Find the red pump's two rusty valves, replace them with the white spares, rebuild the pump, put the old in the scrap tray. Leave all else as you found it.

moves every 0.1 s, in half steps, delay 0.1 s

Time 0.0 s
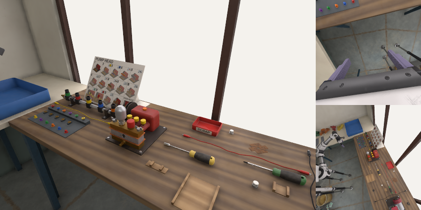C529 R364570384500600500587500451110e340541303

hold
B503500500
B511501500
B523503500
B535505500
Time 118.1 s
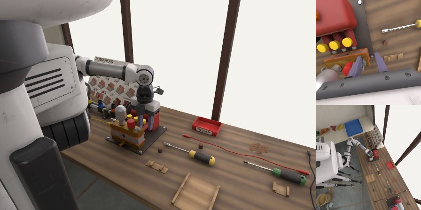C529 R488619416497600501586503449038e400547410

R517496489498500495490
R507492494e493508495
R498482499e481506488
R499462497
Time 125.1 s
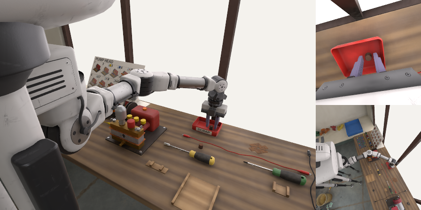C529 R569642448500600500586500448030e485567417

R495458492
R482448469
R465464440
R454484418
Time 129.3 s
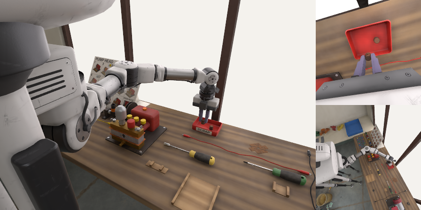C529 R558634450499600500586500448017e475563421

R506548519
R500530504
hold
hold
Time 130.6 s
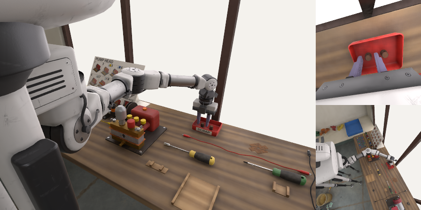C529 R559642454500600500586501448034e477566421

R494428493
R486412486
R474410473
R464418460
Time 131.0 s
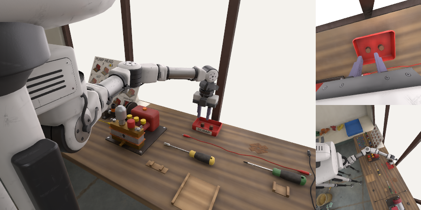C529 R557626452500600501586500448034e471557422

R459432456
R464448460
R476466474
R490486488
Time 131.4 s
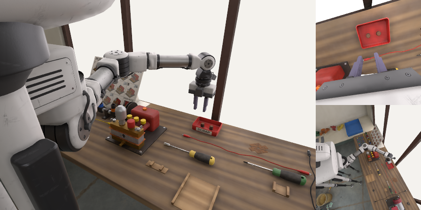C529 R550613445500600501586501448034e462551424

hold
hold
hold
R500500500
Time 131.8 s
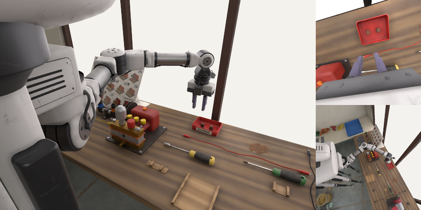C529 R549612443500600500586500448034e461550424

hold
hold
hold
hold
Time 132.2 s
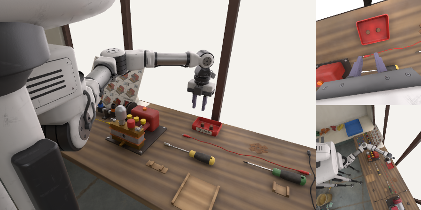C529 R549612443500600500586500448034e461550424

hold
hold
hold
hold
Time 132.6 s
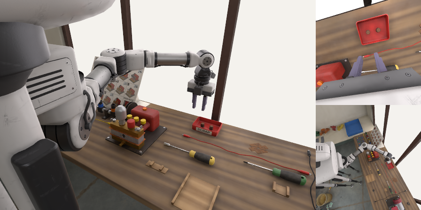C529 R549612443500600500586500448034e461550424

done
